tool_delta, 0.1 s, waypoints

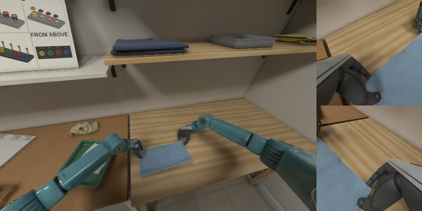R 155 605 397, -18 91 -38, -51 25 82, 20, tips 15 22 124, 15 71 125, 7 44 74. L -101 605 318, 39 89 -22, 2 -25 -97, 20, tips 15 -23 124, 15 -71 125, 7 -44 74. Base. Head -12 38. Camera 634, 0 62 79, 100 0 0

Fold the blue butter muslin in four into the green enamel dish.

R507495480500500500499t500500500i500500500m500500499 L509504479501500500499t500501500i499500500m500500500 B500500500 E499500
